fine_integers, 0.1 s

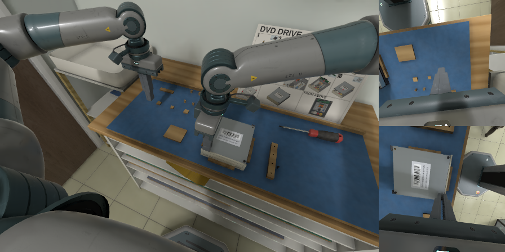R 415 91 68, -1 0 -100, -100 1 1, 6. L 522 362 94, 1 -1 -100, 1 100 -1, 0. Camera 126 32 510, 59 25 -77, 39 -92 0
41481,9147,6750,22030,-22294,-138,596,52215,36216,9396,150,31328,-106,0

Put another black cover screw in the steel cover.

41516,9126,6484,22026,-22297,-146,0,52212,36185,9412,151,31327,-105,96
